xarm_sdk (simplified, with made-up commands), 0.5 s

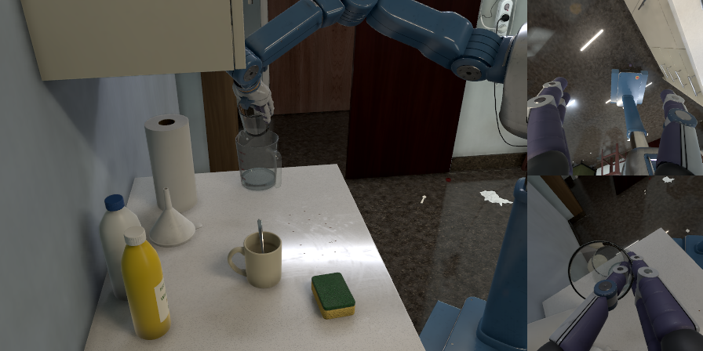R 366 -674 238, -62 -26 -74, -21 96 -17, 0, tips 0 14 147, 12 24 158, -12 25 158. L 547 225 384, 0 0 -100, 0 -100 0, 126, tips 0 75 145, 12 -74 147, -12 -74 147. Camera 1310 17 707, -70 -51 -49, -57 82 -3
right.set_servo_cartesian([366.0, -673.5, 238.1, -167.2, -40.8, -176.3])
right.set_gripper_position(0)
right.move_thumb(0.0, 14.2, 147.1)
right.move_index(11.5, 23.6, 157.6)
right.move_middle(-11.5, 25.0, 157.8)
left.set_servo_cartesian([547.1, 224.6, 384.2, -180.0, 0.2, 0.0])
left.set_gripper_position(850)
left.move_thumb(0.0, 75.2, 145.4)
left.move_index(11.5, -74.1, 146.5)
left.move_middle(-11.5, -74.1, 146.5)

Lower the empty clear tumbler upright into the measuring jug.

right.set_servo_cartesian([365.9, -673.0, 238.6, -167.0, -40.9, -176.5])
right.move_thumb(0.0, 59.0, 103.7)
right.move_index(11.5, -28.2, 137.6)
right.move_middle(-11.5, -28.5, 137.9)
left.set_servo_cartesian([546.9, 225.1, 384.2, -180.0, 0.1, 0.0])
